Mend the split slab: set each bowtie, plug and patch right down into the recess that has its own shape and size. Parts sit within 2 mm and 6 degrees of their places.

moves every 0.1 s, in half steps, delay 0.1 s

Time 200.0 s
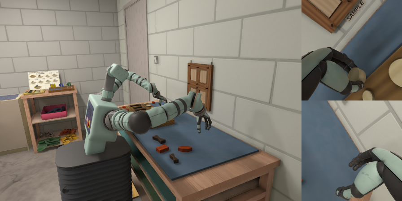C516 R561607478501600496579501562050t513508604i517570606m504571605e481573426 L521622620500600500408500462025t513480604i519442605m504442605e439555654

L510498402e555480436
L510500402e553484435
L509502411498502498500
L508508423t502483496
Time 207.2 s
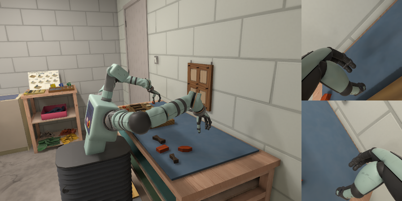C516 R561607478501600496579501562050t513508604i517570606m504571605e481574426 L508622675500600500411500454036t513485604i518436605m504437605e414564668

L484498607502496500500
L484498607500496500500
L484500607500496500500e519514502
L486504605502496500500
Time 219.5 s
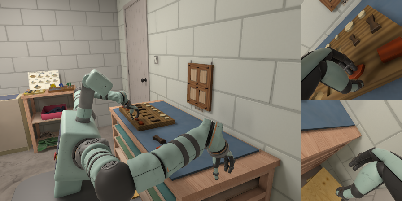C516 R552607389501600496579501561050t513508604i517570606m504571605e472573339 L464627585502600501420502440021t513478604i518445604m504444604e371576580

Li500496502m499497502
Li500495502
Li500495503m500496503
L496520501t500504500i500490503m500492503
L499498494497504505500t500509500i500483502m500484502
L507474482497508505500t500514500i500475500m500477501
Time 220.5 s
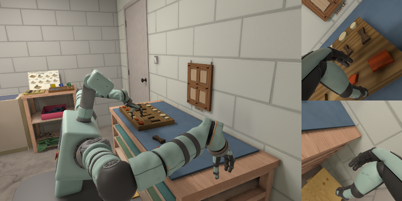C516 R553607390501600496579501561050t513508604i517570606m504571605e472573339 L469623576500600500412500452068t513497605i518416604m503416605e375575581

L534496424500534500500t500502500
L534500424498536500500
L534500422498536498500e557470499
L534498422498536498500e560468496
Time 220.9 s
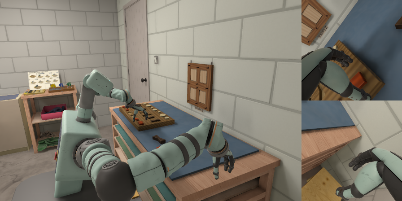C516 R553607389501600496579501561050t513508604i517570606m504571605e472573339 L476622558499600501402500478074t513504605i518418605m503417605e385570583

L534496422500534498500e565478498
L534498422500534500500e570480495
L534498424498536500500e571480490
L534498424498536498500e571482486
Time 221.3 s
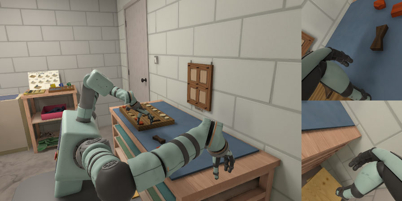C516 R553607389501600496579501561050t513508604i517570606m504571605e472573339 L484622541500600501400500505073t513504605i518418605m503417605e400564582

L534496422498536498500
L534498422500536498500
L534498424500534498500
L534498424498534500500
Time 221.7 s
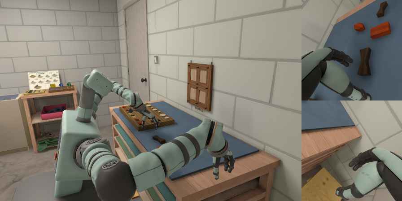C516 R553607389501600496579501561050t513508604i517570606m504571605e472573339 L492622523500600501405500532073t513504605i518418605m503417605e415561578

L534498424498536500500
L534496424500536498500
L534498424498534498500
L532498424498534498500e570516462
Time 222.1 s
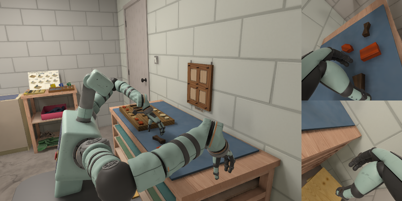C516 R553607389501600496579501561050t513508604i517570606m504571605e472573339 L501622506500600501418499557073t513504605i518418605m503417605e432561571

L532498424500536498500e569516456
L532496424500536498500
L534498424498534498500
L534500424498534500500
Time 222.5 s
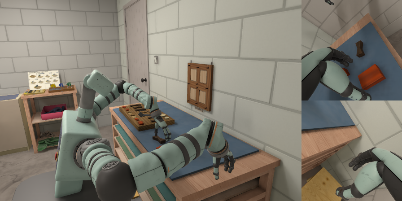C516 R553607389501600496579501561050t513508604i517570606m504571605e472574339 L508622488500600501436499577073t513504605i518418605m503417605e447564561

L532502424500534500500
L531506427500534498500
L528514433498532498500
L524522444498528498500
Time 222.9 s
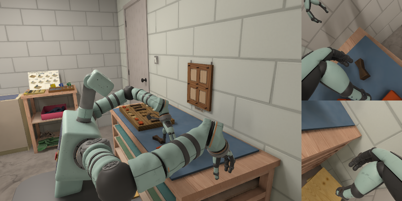C516 R553607389501600496579501561050t513508604i517570606m504571605e472574339 L516623471499600501459499591073t513504605i518418605m503417605e461573548

L514526467500518498500
L505524485500508498500e512520479
L499514496
hold
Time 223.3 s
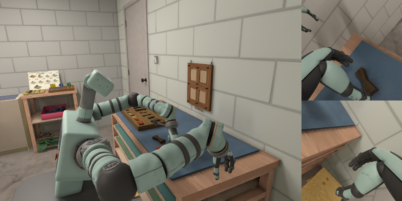C516 R553607389501600496579501561050t513508604i517570606m504571605e472573338 L521629463499600500473500596073t513504605i518418605m503417605e467580540

hold
L498496500
L498498500
L498510502
L500520502t500498500i500502500m500503500
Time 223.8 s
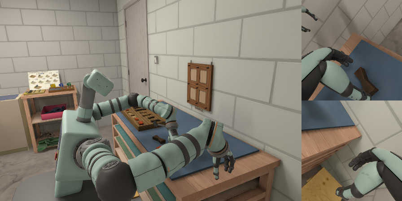C516 R553607389501600496579501561050t513508604i517570606m504571605e472573338 L521630462500600500473500596073t513504605i518418605m503417605e467580539

L500524502t500495501i500504501
L498524502500502500500t500499500i500503500
L498516502t500494500i500507500m500506501
L498506502t500491499i500509499m500506500
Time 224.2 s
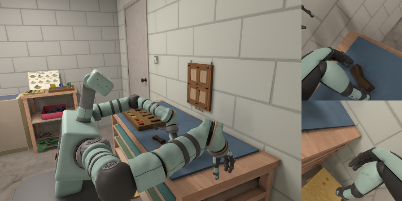C516 R553607389501600496579501561050t513508604i517570606m504571605e472573338 L521635463500600500474500596068t513501605i518421606m503420605e468584539

L496500501i500504500m500505500
L496498501t500501500m500505500
Lt500498500i500504500m500501500
Lt501489500i500510500m500503500
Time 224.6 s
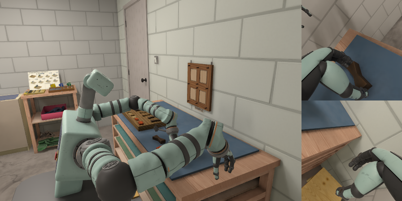C516 R553607389501600496579501561050t513508604i517570606m504571605e472573338 L521637463500600500474500596057t513496604i518426605m503426605e468585539

Lt501479498i500513499m500504499
Lt501477498i500514499m500506499
Lt501477497i499515498m500507499
hold
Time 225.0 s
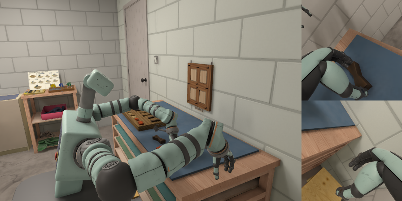C516 R553607389501600496579501561050t513508604i517570606m504571605e472573338 L521637463500600500474500596054t512494604i518428605m503427605e468585539

hold
L496496503i500515499
Lt502479498
Lt502480498i500514499
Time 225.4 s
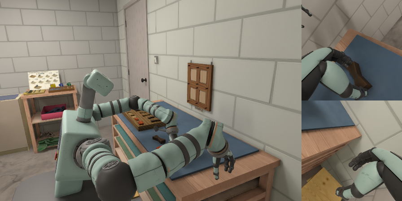C516 R553607389501600496579501561050t513508604i517570606m504571605e472573338 L521636463500600500474500596054t512494604i518428605m503427605e468585540

Lt502481498
Lt501482498i499513499
L496484501m500506500
L494460503500498500500t501482499
